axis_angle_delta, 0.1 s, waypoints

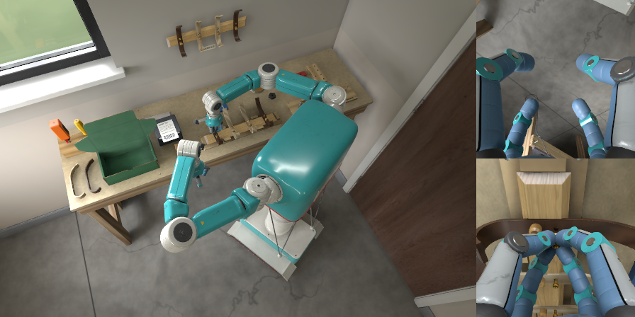R 455 38 63, 0 1 -100, 29 -96 -1, 5, tips 0 -9 123, 9 0 123, 0 10 124, -9 0 123. L 296 330 205, 0 0 -100, -42 -91 0, 56, tips 0 34 123, 35 0 123, 0 -35 123, -34 0 123. Base. Camera -170 663 1363, 29 -38 -88, -78 -62 1

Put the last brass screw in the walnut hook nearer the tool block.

right position: 0.0 0.1 -1.2; rotation: -0.51 0.39 -0.76 0.7; gripper: 0.0; thumb: 0.0 0.5 -0.2; index: -0.6 -0.1 -0.3; middle: 0.0 -0.6 -0.3; ring: 0.7 -0.1 -0.3
left position: 0.0 0.0 0.0; gripper: 5.6; thumb: 0.0 -0.1 -0.1; index: 0.1 0.0 0.0; middle: 0.0 0.0 0.0; ring: 0.0 0.0 0.0
base: -0.1 0.0 0.0
